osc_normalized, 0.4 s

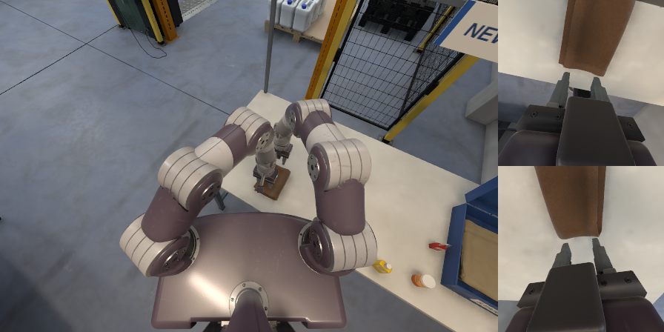R 485 -147 909, -3 -6 -100, 43 90 -6, 43. L 362 -75 911, -1 -5 -100, -44 -90 5, 43. Base. Head 0 62. Camera 8 -1 1749, 47 0 -88, 0 -100 0

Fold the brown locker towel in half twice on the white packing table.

[0.015, 0.035, -0.049, 0.020, 0.002, -0.019, 0.23, 0.017, 0.034, -0.051, 0.016, 0.002, -0.014, 0.12, 0.000, 0.000, 0.000, 0.000, 0.000]
